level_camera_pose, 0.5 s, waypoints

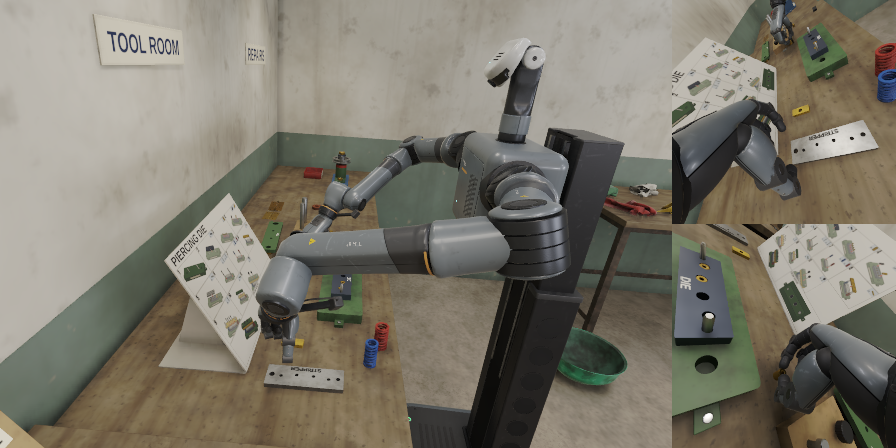R -32 594 1152, 0 100 0, -73 0 -68, 1, tips 17 32 108, 25 55 109, 6 44 70, -13 41 62. L -71 524 623, 2 100 -3, 28 -3 -96, 35, tips 17 -12 112, 27 -82 113, 6 -44 75, -13 -40 67. Base. Camera 633, 2 38 92, 100 -6 0
R492648538500600500427500432001t500500500i500500500m500500500r500500500 L482631406502600497528497404035t500500500i500500500m500500500r500500500 B500500500

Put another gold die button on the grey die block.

R505636519500600499438500422000t502511495i499490494m500500496r500502497 L482631406501600497528497404035t500501501
